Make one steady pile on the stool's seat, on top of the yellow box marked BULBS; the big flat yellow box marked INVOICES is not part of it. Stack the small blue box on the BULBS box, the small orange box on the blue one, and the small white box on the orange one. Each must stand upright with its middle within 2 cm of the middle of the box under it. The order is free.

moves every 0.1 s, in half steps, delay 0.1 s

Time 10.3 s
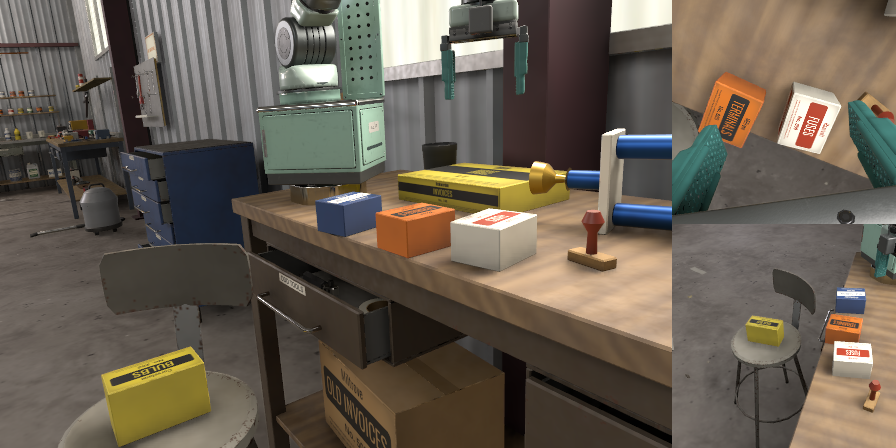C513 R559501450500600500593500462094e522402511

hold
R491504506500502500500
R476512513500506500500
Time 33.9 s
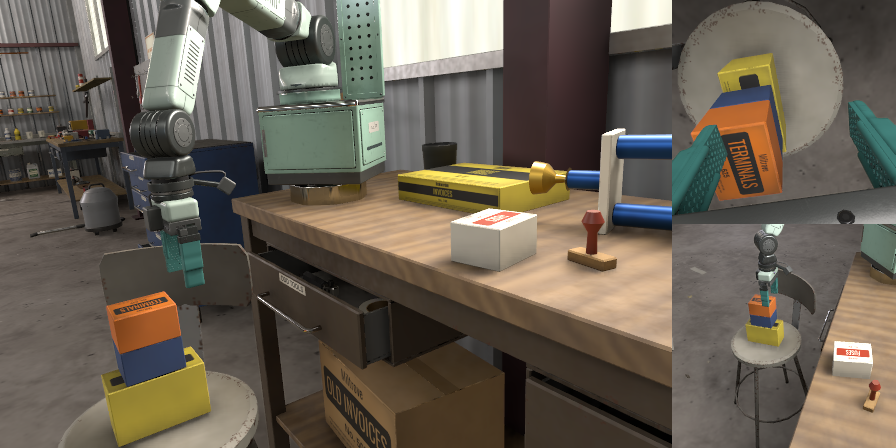C513 R440561445500600500555500417094e457434488

R605464482501496498500
R600464482501498498500
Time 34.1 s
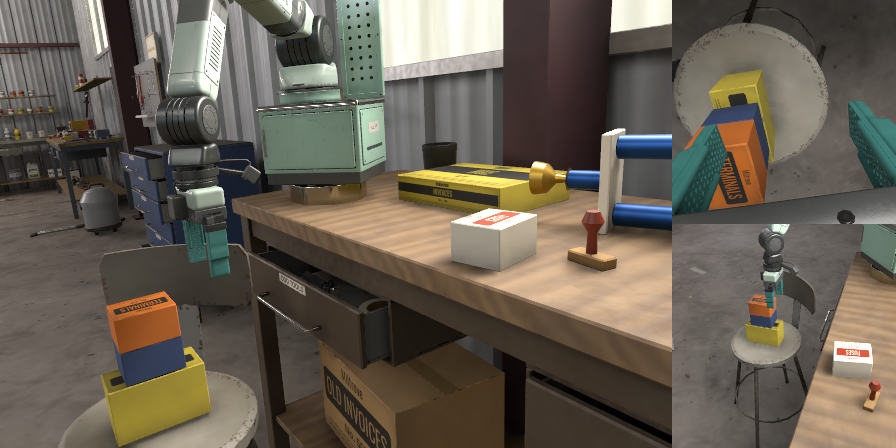C513 R451558443499600500557500418094e464430487

R603466481500496500500
R603466481500496500500
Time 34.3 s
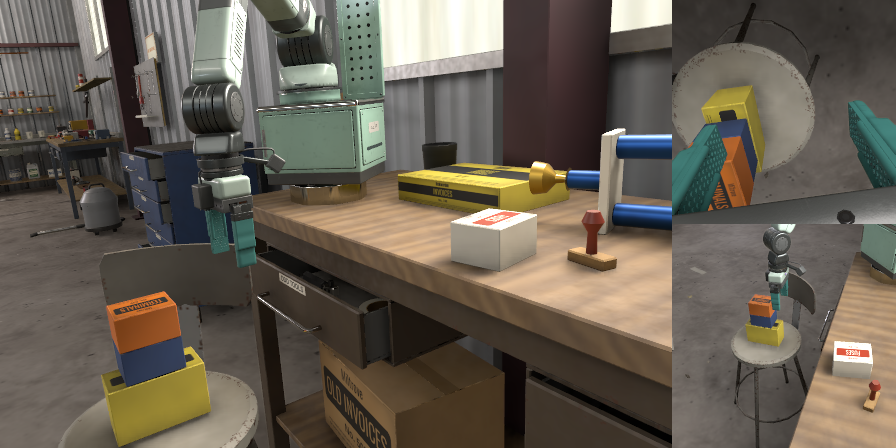C513 R462554441500600500557500418094e472427487

R603468484
R602468483500498500500
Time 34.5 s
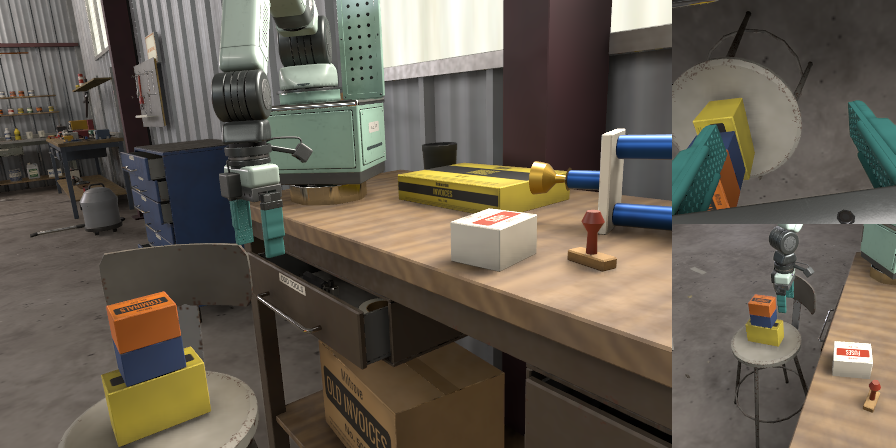C513 R473550439500600500558500419094e480425487

R603468484500496500500
R605468482
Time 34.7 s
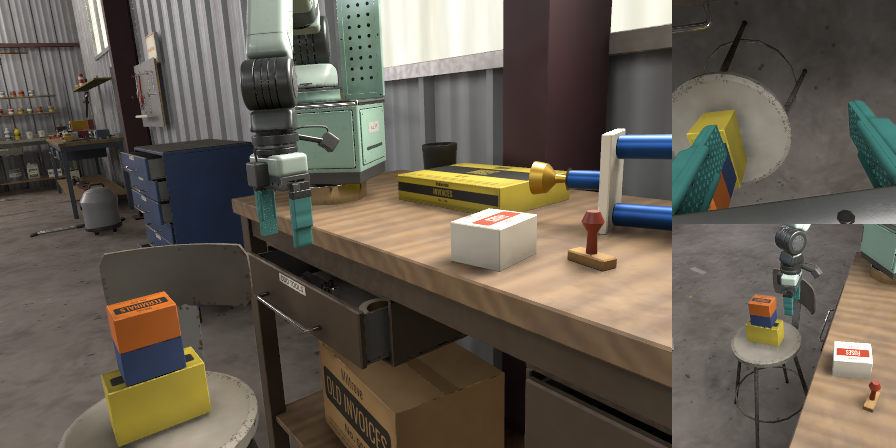C513 R484547437500600500559500419094e487423487

R605470482501496498500
R603472481
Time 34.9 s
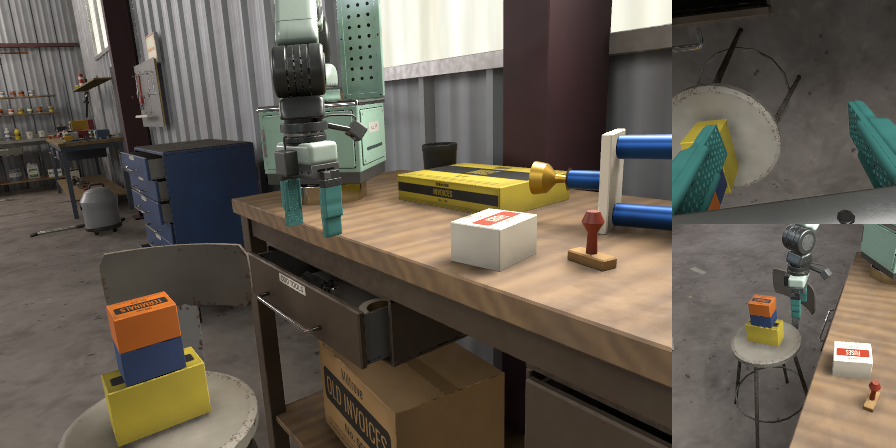C513 R495543436500600500560500420094e494422488

R605472482500496500500e553500508
R606474484
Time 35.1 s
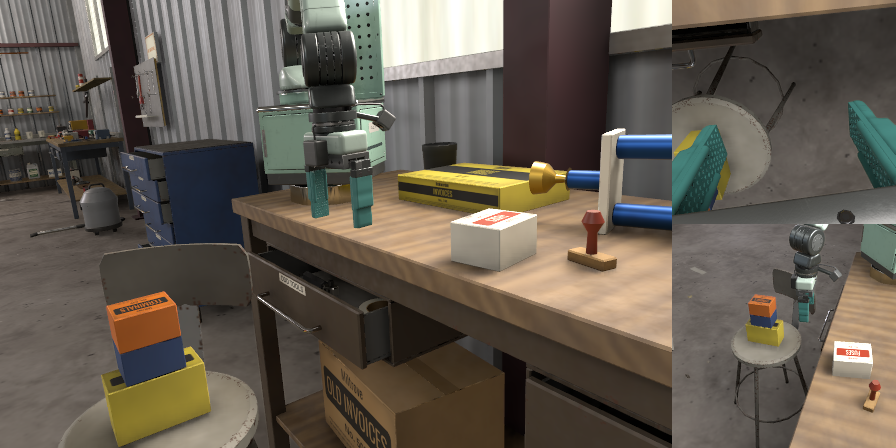C513 R506540434500600500561500421094e500422489

R605476482500498500500
R605478482500496500500
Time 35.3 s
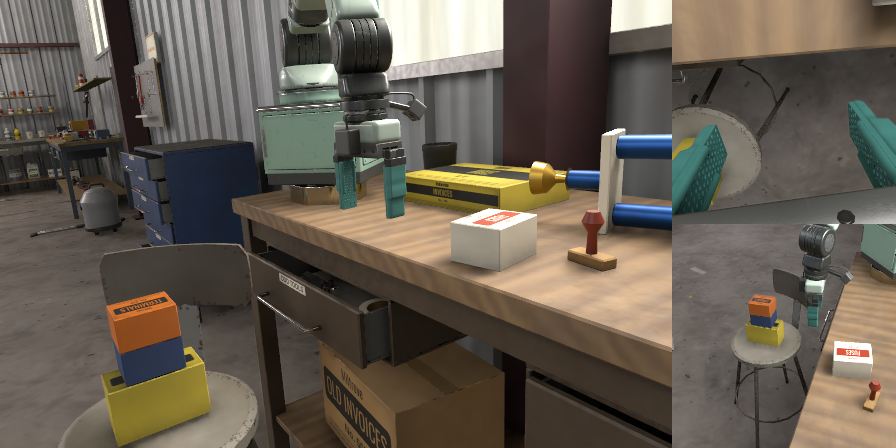C513 R518538432500600500562500421094e507423490

R607478482
R606482481498496499500
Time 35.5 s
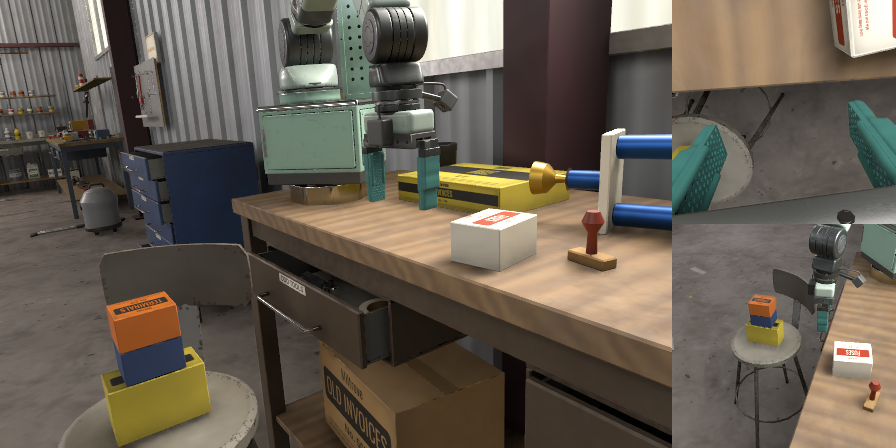C513 R529535430499600500563501422094e513425490

R607488482
R593498484500498500500
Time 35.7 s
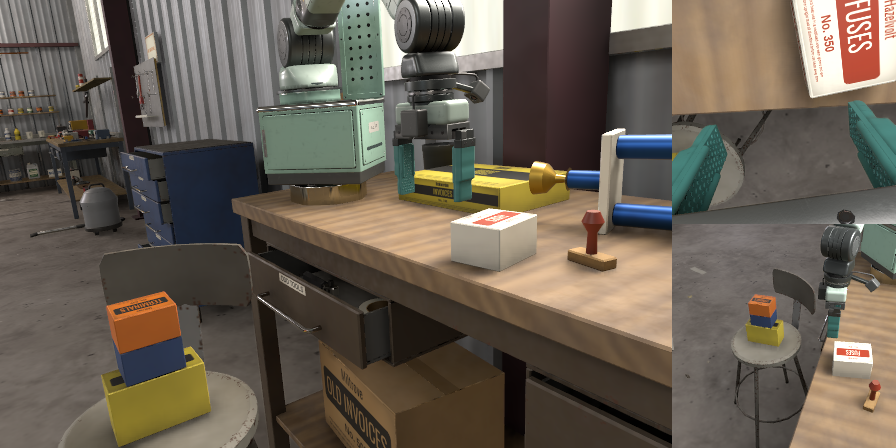C513 R540533428500600500564500423094e519429491

R578508489500498500500
R552516492
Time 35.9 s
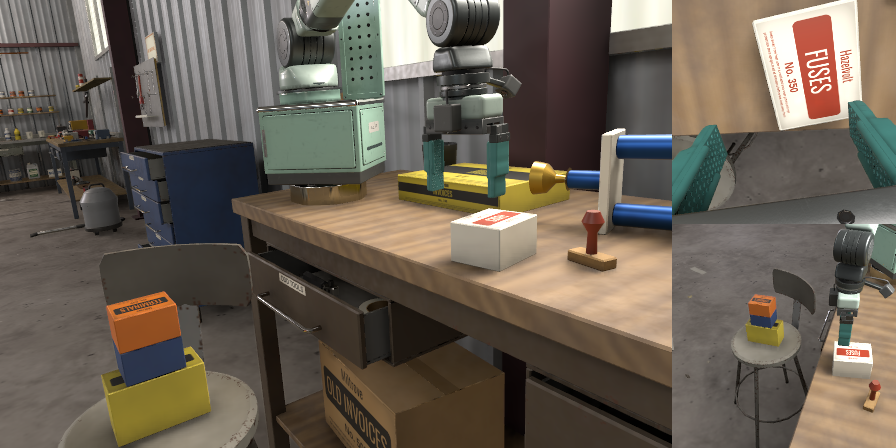C513 R550533426499600500564501423094e523434491

R528520495
R511514495
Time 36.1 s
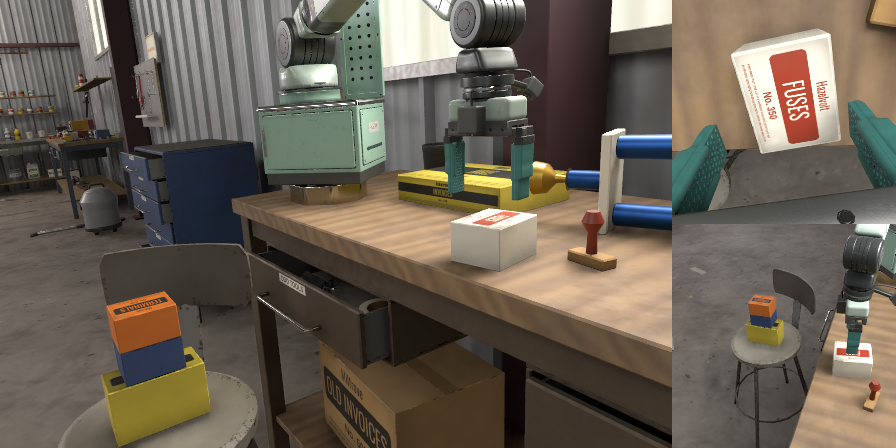C513 R555535426499600500565500424094e525438490

R504506498
hold
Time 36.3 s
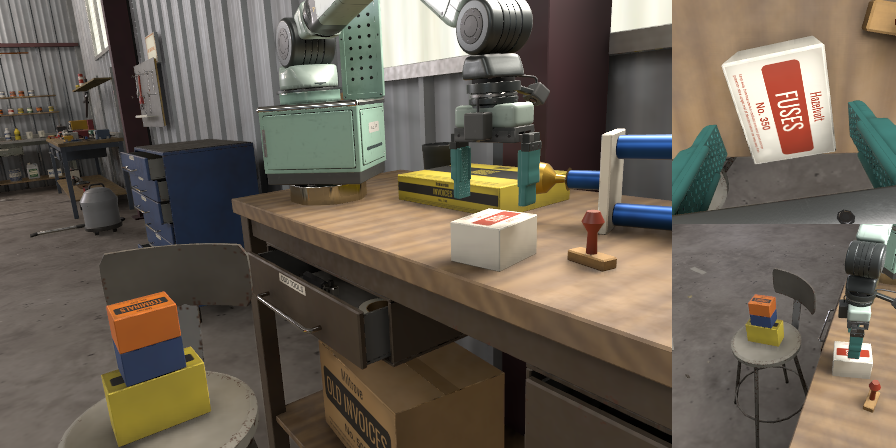C513 R556536425500600500565500424094e525439490

hold
R499516502500498500500
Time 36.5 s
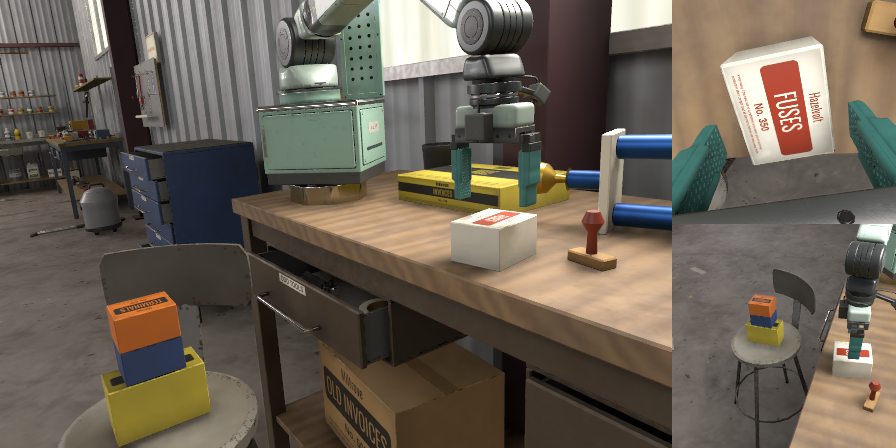C513 R555536425500600500565500424094e525439490

R499534502
R498552499
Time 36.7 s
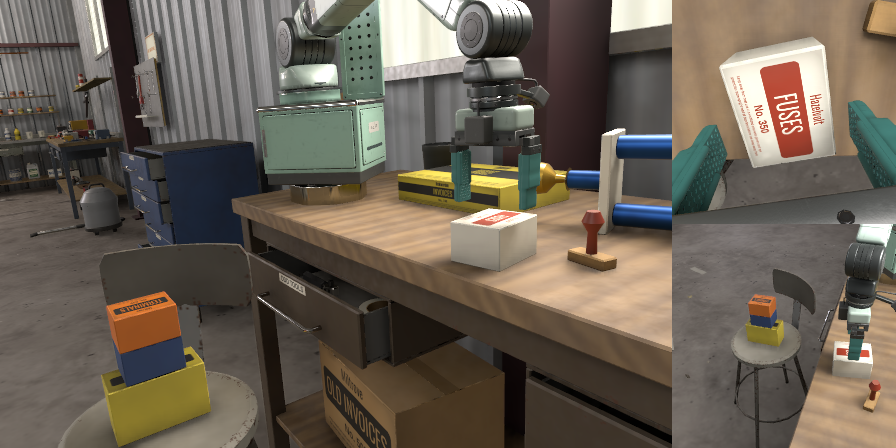C513 R555540426500600500565500424094e525441490

R499558497
R500558500
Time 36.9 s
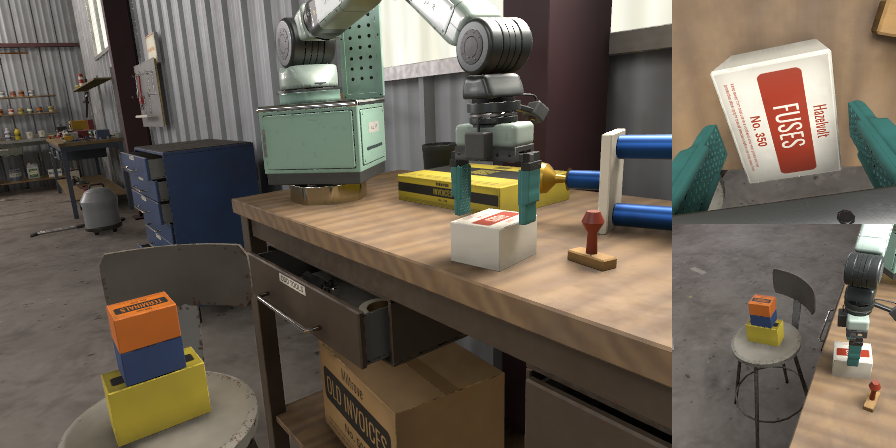C513 R555546425500600500565500424094e526446489

R500548500
R500536500
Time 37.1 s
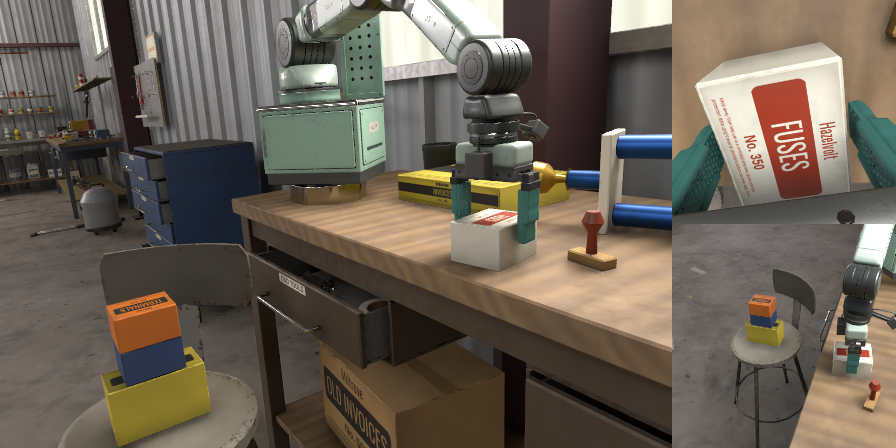C513 R555552425500600500565500424094e526450488

R500524500
R500510500
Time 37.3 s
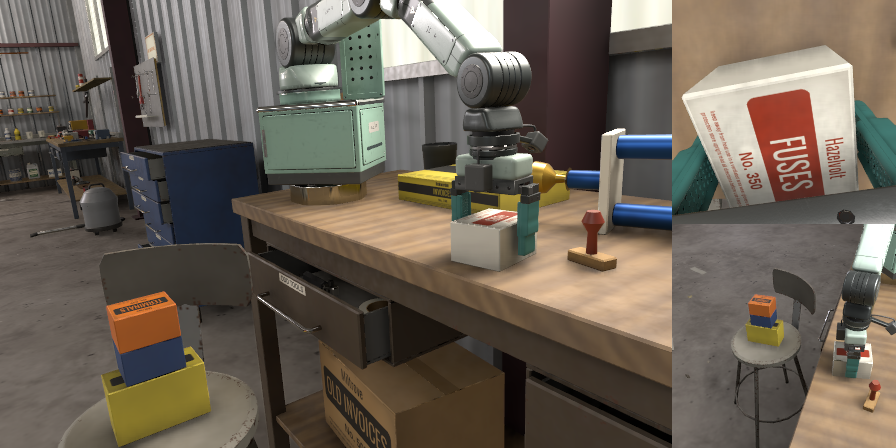C513 R555554425500600500565500424094e526452488

hold
hold
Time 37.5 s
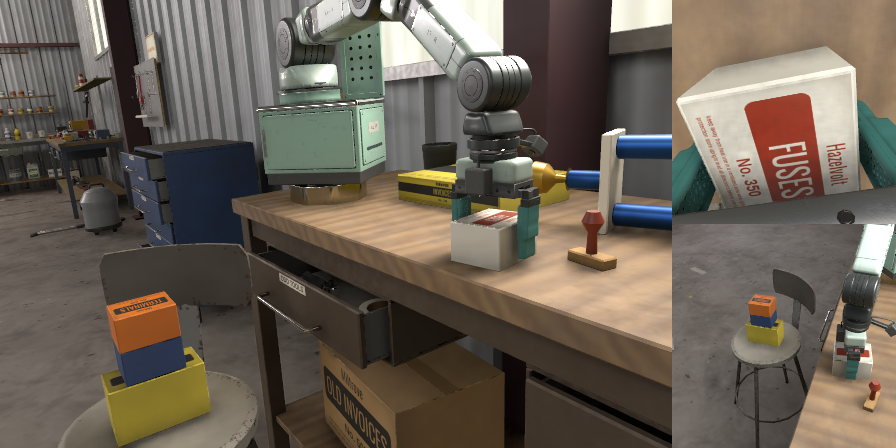C513 R555555425500600500565500424094e526452488

R500500500500500500497
hold
hold
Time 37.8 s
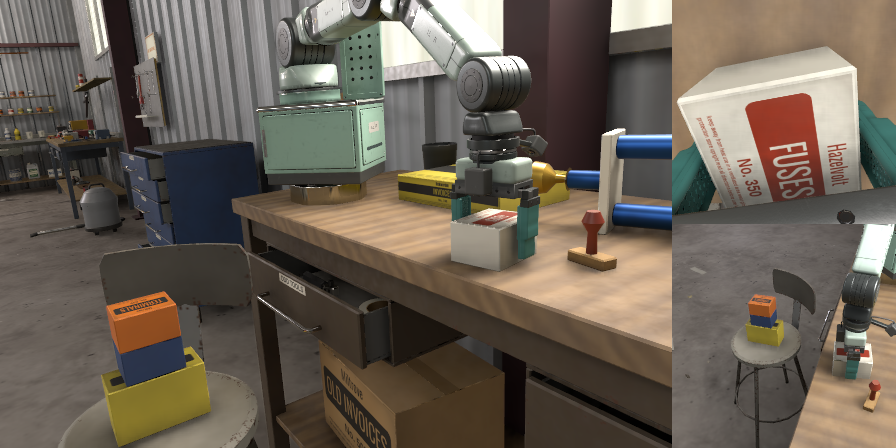C513 R555555425500600500565500424093e526452488

hold
R500500500500500500497
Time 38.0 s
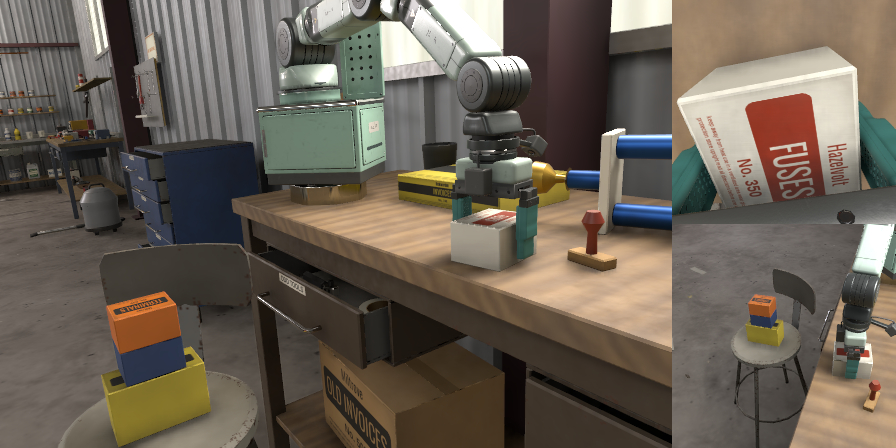C513 R555555425500600500565500424091e526452488

hold
R500500500500500500497
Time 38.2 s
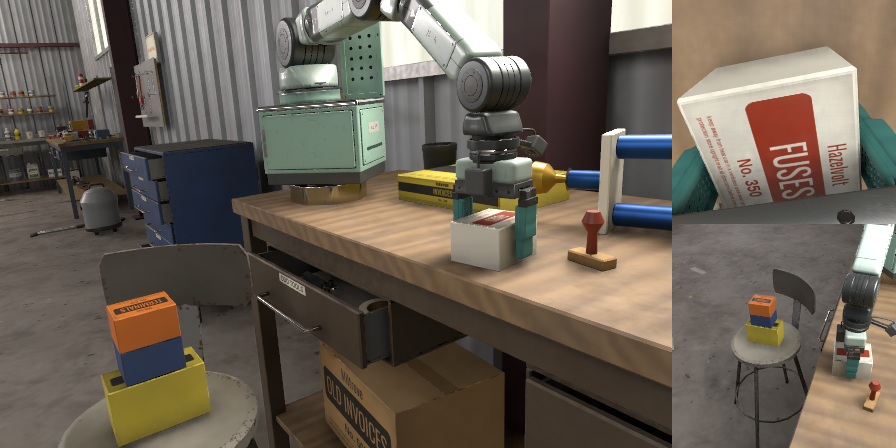C513 R555555425500600500565500424088e526452488

hold
R500500500500500500497
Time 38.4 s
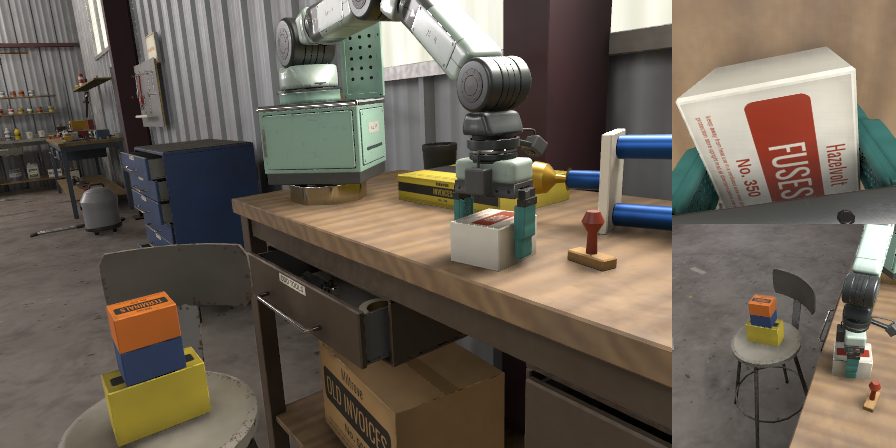C513 R555555425500600500565500424085e526452488

hold
R500498500500500500497
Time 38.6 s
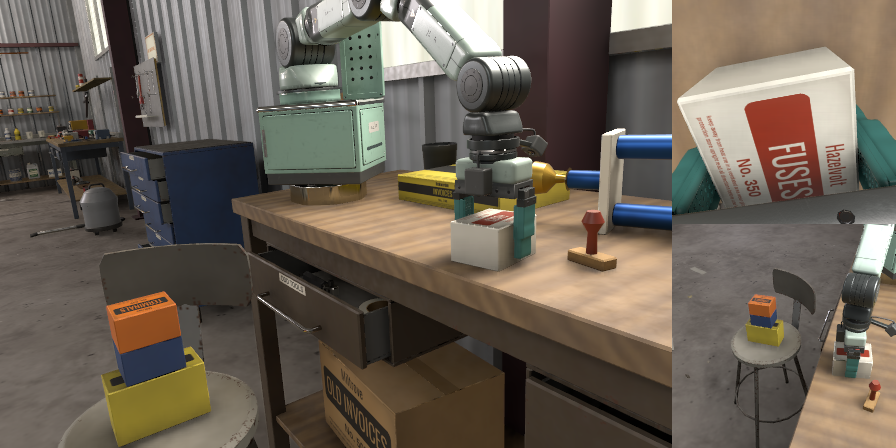C513 R555555425500600500565500424083e526452488

R500488500
R500476500
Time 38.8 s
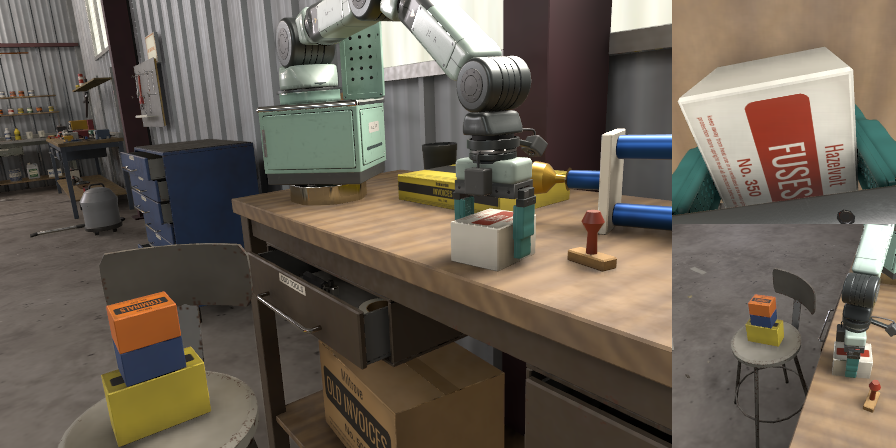C513 R555554426500600500565500424082e526452488

R501462498
R501454498
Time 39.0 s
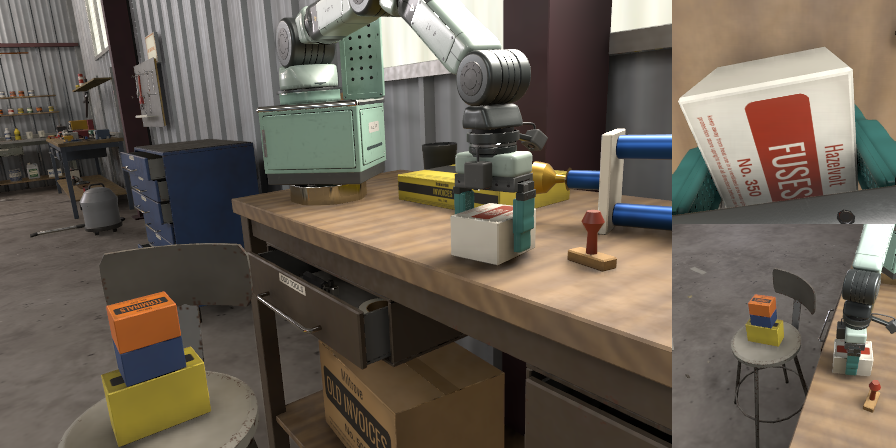C513 R555550425500600500565500424082e526449488

R500456500
R500466500
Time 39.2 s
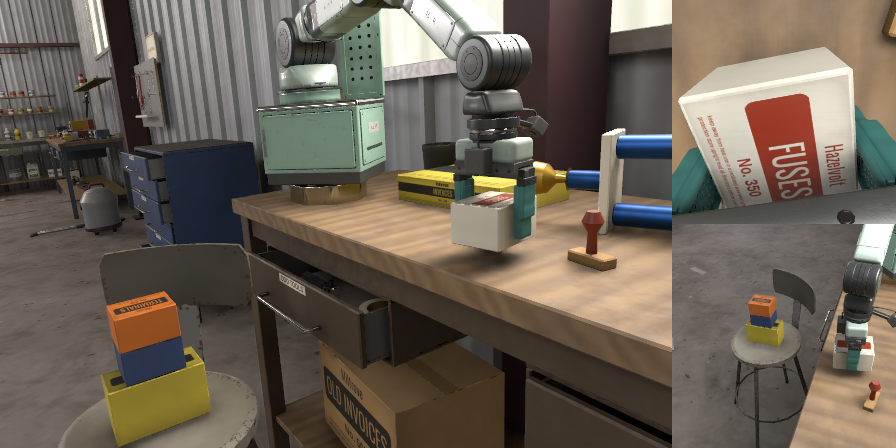C513 R555546425500600500565500424082e526445489

R500482500
hold
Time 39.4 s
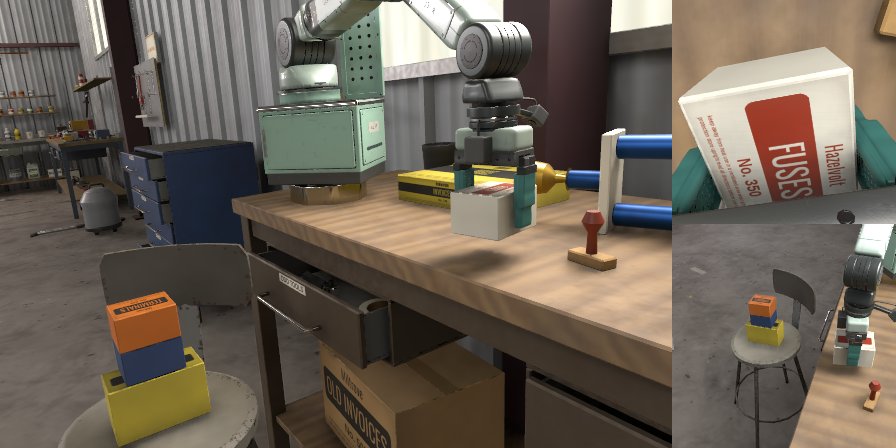C513 R555544425500600500565500424082e526444489

R500498500
hold
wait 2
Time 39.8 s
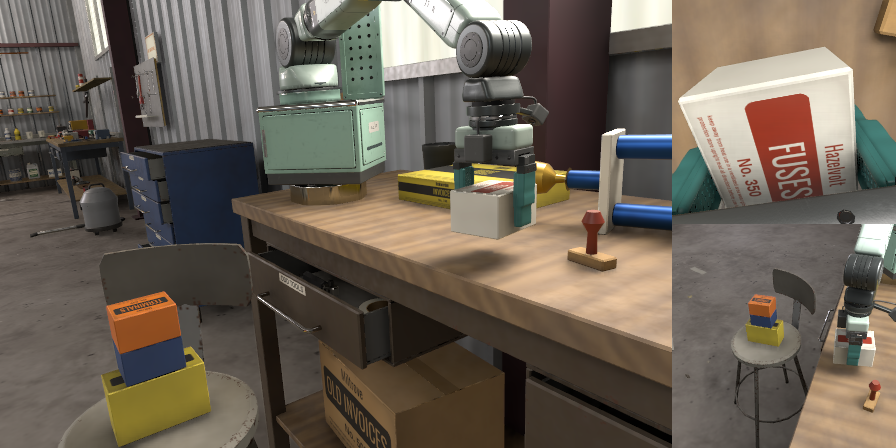C513 R555544425500600500565500424082e526444489

R486496503
R469494506
R445494508
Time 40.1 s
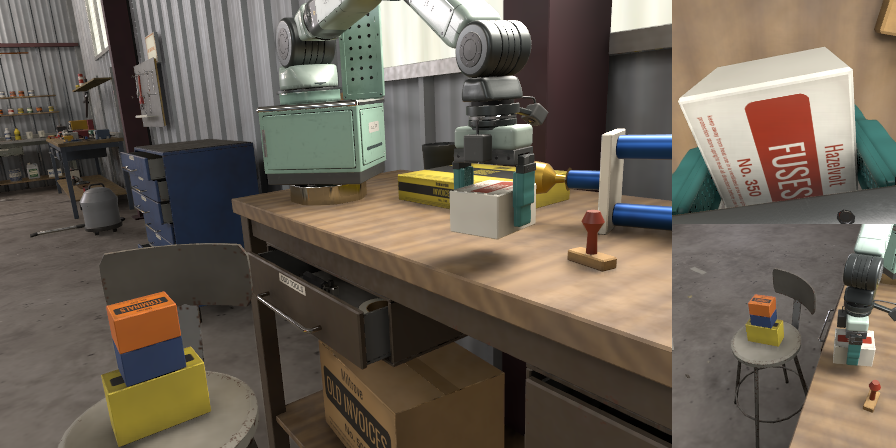C513 R553543426500600500565500424082e524441489

R429500512500502500500
R410502513500504500500
